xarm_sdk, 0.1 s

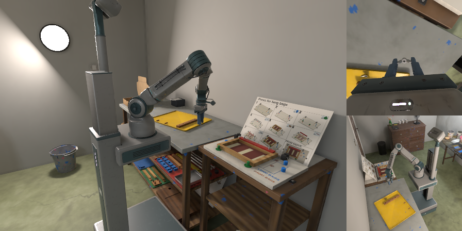R 486 -20 92, 0 0 -100, -92 -40 1, 37. Base. Camera -377 -947 522, 54 79 -29, 82 -57 -1
arm.set_servo_cartesian([486.2, -19.7, 92.0, 179.7, -0.2, -66.7])
arm.set_gripper_position(285)
base.move(0.0, 0.0, 0.0)

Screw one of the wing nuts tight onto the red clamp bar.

arm.set_servo_cartesian([492.3, -41.0, 91.8, 179.6, -0.1, -47.2])
arm.set_gripper_position(0)
